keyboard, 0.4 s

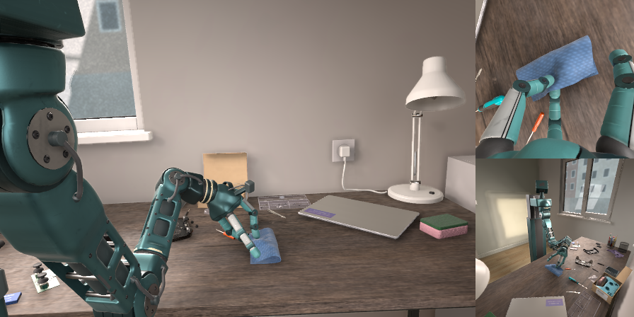R 15 366 757, 56 83 0, -68 46 -57, 59, tips 0 -10 153, 83 48 147, -6 4 150. Camera 397, -1 21 98, 100 6 0

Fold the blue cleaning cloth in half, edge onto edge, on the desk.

> a3 f2 x15
